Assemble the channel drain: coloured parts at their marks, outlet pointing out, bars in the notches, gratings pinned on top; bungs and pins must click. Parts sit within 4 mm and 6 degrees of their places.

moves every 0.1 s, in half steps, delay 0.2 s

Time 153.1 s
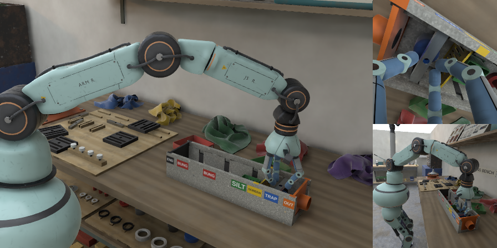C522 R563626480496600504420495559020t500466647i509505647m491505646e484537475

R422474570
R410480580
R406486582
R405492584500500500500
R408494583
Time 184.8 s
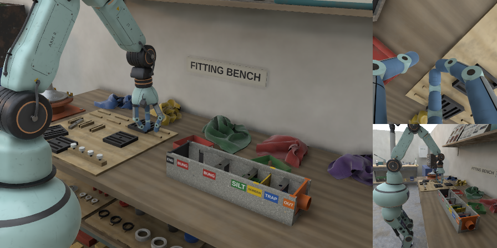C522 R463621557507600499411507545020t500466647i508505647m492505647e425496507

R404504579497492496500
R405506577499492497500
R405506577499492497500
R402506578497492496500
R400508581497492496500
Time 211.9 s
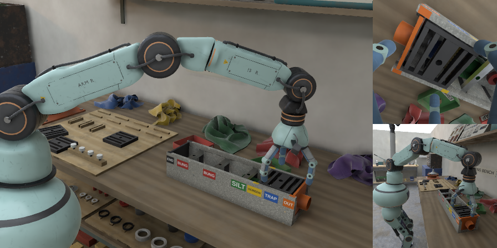C522 R570620474500600501419499559116t500434646i557533647m443533646e485540473

hold
R492500507t500499500i501501500m499501500
R480500517
R464500531t500499500
R447500542
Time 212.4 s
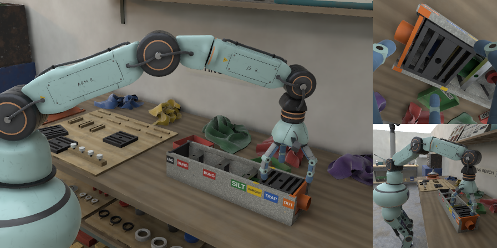C522 R568620476500600501419499559118t500433647i558533647m442533646e483537474

R428502558
R412502572
R405500575
R402502578
R400504581
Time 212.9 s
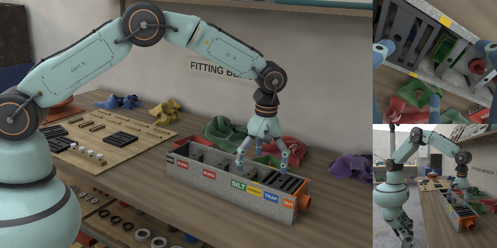C522 R550620491500600501419500559118t500433647i558534647m442533646e470518483

R401502580
R402502578
R400502581
R401502580499498502500
R402504578
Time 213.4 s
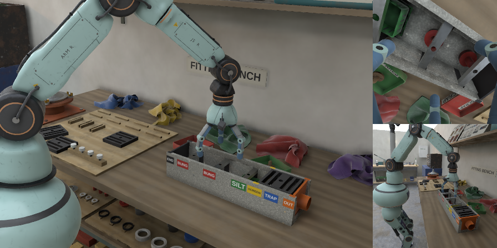C522 R520621515500600501419500559118t500433647i558534647m442533646e454505493

R404504579
R404502579
R401502580
R400504581
R401506580
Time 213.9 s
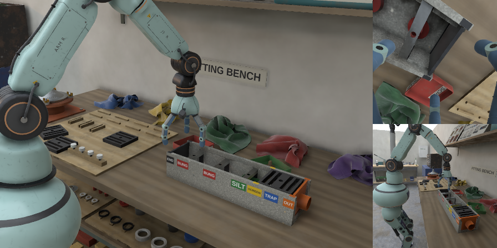C522 R493621537500600500419500558118t500433647i558534647m442533646e440499501

R404506579
R401508580
R403510581
R402514582
R404516579
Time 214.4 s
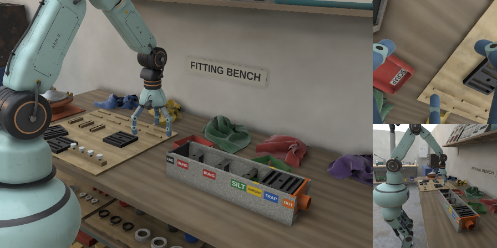C522 R468623557500600500419500558118t500433647i558534647m442533646e429498510

R407520576
R412528572
R431536557
R452542541
R476538521
